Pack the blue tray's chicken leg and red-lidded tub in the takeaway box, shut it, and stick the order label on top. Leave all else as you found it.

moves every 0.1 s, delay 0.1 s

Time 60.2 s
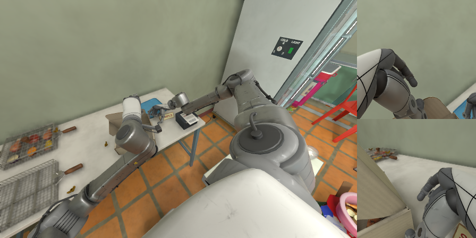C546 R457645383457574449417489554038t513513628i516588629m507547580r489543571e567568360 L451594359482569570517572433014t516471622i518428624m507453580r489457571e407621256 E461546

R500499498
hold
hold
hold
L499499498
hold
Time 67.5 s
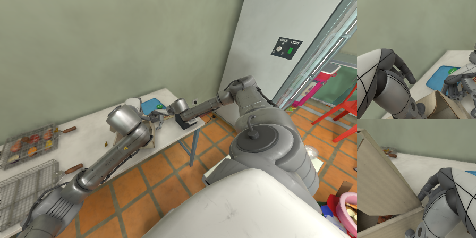C546 R456648376453574452421489561038t513513628i516588629m506547581r489543571e571574357 L451604361494592538512538408024t515477622i517421623m507453580r490456571e401610264 E461546

R504498496501504501500 L501514491501501499500
R502498497 L501518490
L500519493
L499518497
L499516499
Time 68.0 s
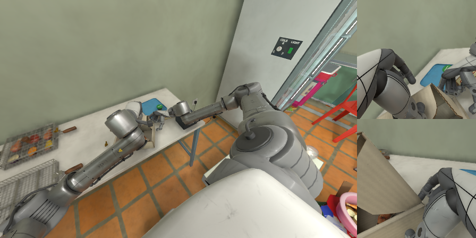C546 R457648375449574457426488566038t513513628i516589629m506547581r489543571e576578354 L450612360496593537509537408023t515477622i517421623m507453580r490456571e396610260 E461546

L500515498
L501518494503500500500t499503501
L501521490507500501500
L500520490511500502500i500503500e500520476
L500515493513500502500t500498500i500503499
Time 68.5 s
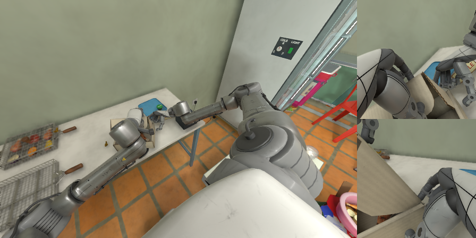C546 R457648375449574457426488566038t513513628i516589629m506547581r489543571e576578354 L450621358496591541509542409026t515478622i516418623m507453580r490456571e397617254 E461546

L500508496509501501500t501493499i501505499m500500498r500500498
Lt501489498i501507498m500500496r500500497
L500500500501500500500t501490499r500500497
Lt500494499i500505499m500500497r500500497
Ri501498501 Lt499498500i500502500m500500497r500500497
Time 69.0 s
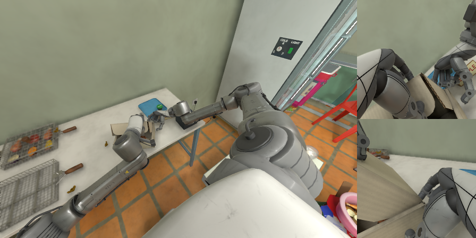C546 R457648376449574457426488566039t513513628i516590629m506547581r489543571e576578354 L450625357495585552508553415020t516474621i517422623m507453576r490456569e397622247 E461546

L500500499501500500500t499499500i500501500
L500504496506500501500m500500499r500500501
L499510492511500501500t500499500i500501500m500500502
Ri500497500 L499514490514501501500
L500515490514501502500t499502501i500501501m500500506r500500504
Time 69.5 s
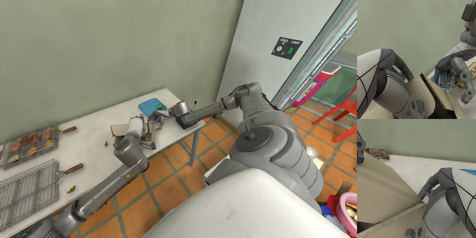C546 R457648375449574457426488566039t513513628i516590630m506547581r489543571e576578354 L450626356495581559508559420020t516473621i517422623m507453574r490456567e398625243 E461546

L500515491512500502500
Ri500497499 L500514492512500501500t499503502i500502501
L500513494511500501500e509512481
L500513494509500501500t500501501
L501512494506500501500t500496499i500504498m500500499r500500499
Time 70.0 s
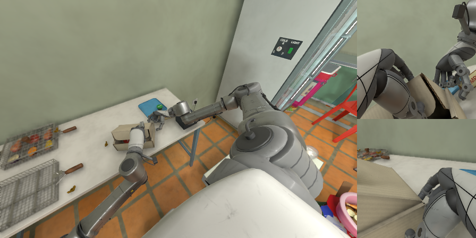C546 R457648376449574457426488566038t513513628i516589629m506547581r489543571e576578355 L450633352493565575506576435022t515476622i517422624m507453580r490456571e402635229 E461546

Ri501498500 L501511495t501494499i501505498m500500497r500500497
Ri501498500 L500508496m500500496
L500506496498500500500t500495499
L499508494494500499500t500499500i500502500m500500501r500500501
L499511490489500498500t500502500i500499500m500500503r500500502
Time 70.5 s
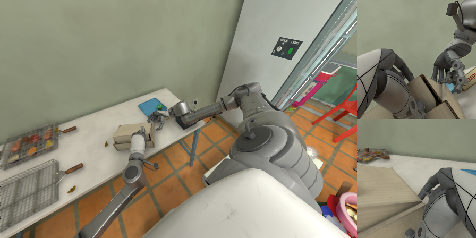C546 R457649376449574457426488566038t513513628i516588629m506547581r489543571e576578354 L451638349493562578505578438020t516474622i517423623m507453576r490456569e404637224 E461546

L499510490486500498500t500503500
L499508492484500498500t499505501i500499500
L500506495485500499500t499504501e489490515
Ri500500501 L501506496487500499500t499504500i499498500e490490514
Ri500501500 L501507496491500499500
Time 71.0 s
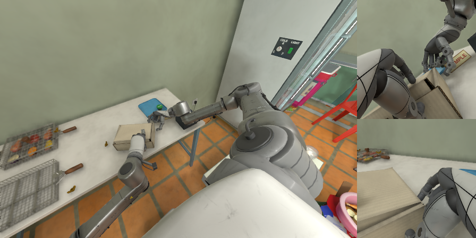C546 R457648375449574457426488566038t513513628i517587629m506547581r489543571e576578354 L450644345495580560507560421024t515477622i517420624m507453579r490456570e400635227 E461546

L500507497495500500500
Ri500501500 L500508497498500500500
L500508498i500501500
L500507499i500502500
L500505499
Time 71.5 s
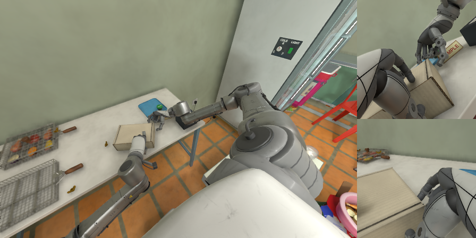C546 R457649375449574457426488566038t513513628i517588630m506547581r489543571e576578354 L451649344495585553507553415029t515480622i516417624m507453579r490456570e400634228 E461546

L500504499i500503500
hold
Li501505500
Li501506500
hold
R504495504500501500500 L499496498i501507500
